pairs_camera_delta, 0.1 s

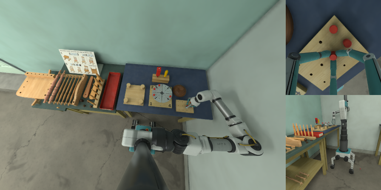R 470 114 998, 1 37 93, 16 92 -36, 13, tips 0 -13 199, 11 6 199, -12 7 199. Base. Camera 1851, -1 -36 -93

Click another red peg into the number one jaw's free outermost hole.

position x=+0 y=+0 z=+0 grip=+15 thumb thumb_x=+0 thumb_y=+25 thumb_z=-11 index index_x=-34 index_y=-19 index_z=-18 middle middle_x=+33 middle_y=-19 middle_z=-17 | base forward=+0 left=+0 turn_left=+0.0
